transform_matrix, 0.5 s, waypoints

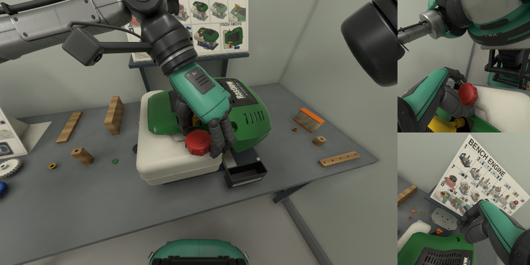R 582 61 413, 1 1 -100, 98 19 2, 0, tips 15 42 119, 25 50 126, 4 47 124, -10 44 55, -22 42 50. L 351 -5 236, 1 1 -100, 61 79 1, 63, tips 15 -6 125, 24 -83 126, 6 -84 126, -10 -40 58, -22 -40 52. Base. Head 0 35. Camera 183 -1 448, 66 0 -75, 0 -100 0
right matrix: -0.186 0.983 0.014 0.582 0.983 0.185 0.012 0.061 0.009 0.016 -1.000 0.413; gripper: 0.000; thumb: 0.015 0.042 0.119; index: 0.025 0.050 0.126; middle: 0.004 0.047 0.124; ring: -0.010 0.044 0.055; little: -0.022 0.042 0.050
left matrix: -0.793 0.609 0.007 0.351 0.609 0.793 0.011 -0.005 0.001 0.013 -1.000 0.236; gripper: 0.063; thumb: 0.015 -0.006 0.125; index: 0.024 -0.083 0.126; middle: 0.006 -0.084 0.126; ring: -0.010 -0.040 0.058; little: -0.022 -0.040 0.052
base: 0.000 0.000 0.000
head: 0.001 0.620

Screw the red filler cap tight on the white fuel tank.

right matrix: -0.186 0.983 0.015 0.581 0.983 0.185 0.011 0.062 0.008 0.017 -1.000 0.413; thumb: 0.020 0.070 0.103; index: 0.019 0.032 0.116; middle: 0.003 0.033 0.113; ring: -0.010 0.041 0.059; little: -0.021 0.040 0.054
left matrix: -0.946 -0.324 0.006 0.353 -0.324 0.946 0.006 -0.005 -0.008 0.004 -1.000 0.236; gripper: 0.061; thumb: 0.015 -0.006 0.124; index: 0.024 -0.081 0.125; middle: 0.006 -0.082 0.125; ring: -0.009 -0.040 0.066; little: -0.021 -0.039 0.060
head: 0.002 0.619
